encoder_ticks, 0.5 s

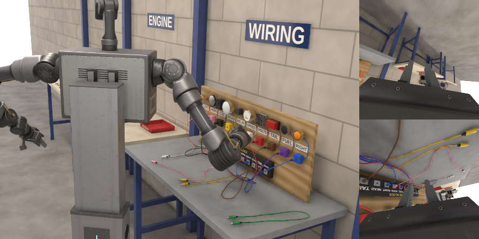R joints -30 33 30 114 -53 -23 44, 360 -463 141, 68 18 -71, -26 97 0, 30. L joints 19 84 -84 110 20 -14 70, 378 487 139, 69 -18 -70, 26 97 0, 30. Torso joints 937. Base. Camera -1523 -486 865, 95 12 -27, 13 -99 3
1706,2422,2389,3341,1447,1790,2543,30,2260,2999,1091,3303,2275,1883,2843,30,937,0,0,2048

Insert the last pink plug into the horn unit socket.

1687,2416,2403,3353,1451,1799,2539,30,2247,3008,1083,3315,2302,1884,2831,30,937,74,0,2049
